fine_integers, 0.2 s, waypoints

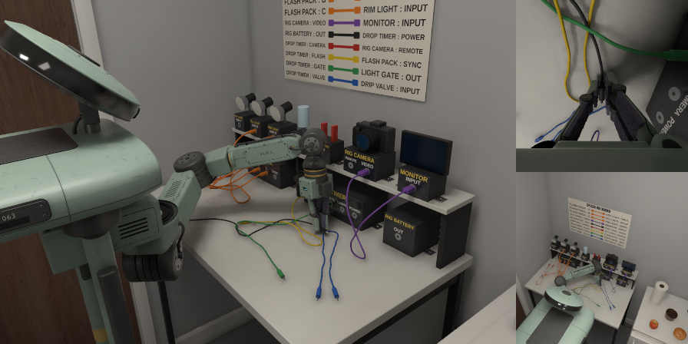R 718 8 30, -1 -10 -99, 100 2 -2, 9. Base. Camera 4 -787 630, 50 78 -37, 83 -56 -6
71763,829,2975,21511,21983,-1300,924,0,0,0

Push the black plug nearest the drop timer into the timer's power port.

71719,338,4484,20797,22969,-1666,0,15,-1,-1
